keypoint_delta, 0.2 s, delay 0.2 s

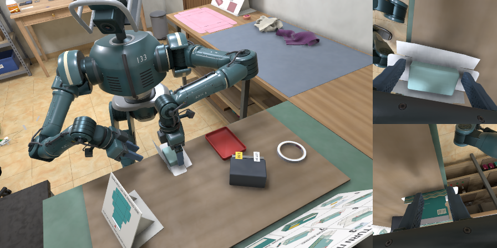R -231 622 567, 53 82 24, -41 0 91, 40. L -103 661 596, 1 100 -1, 40 -1 -92, 96. Base. Camera 693, -6 66 75, 100 9 0

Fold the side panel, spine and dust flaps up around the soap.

R537526494511492506511491506 L549505521499500500499501500 B500500500
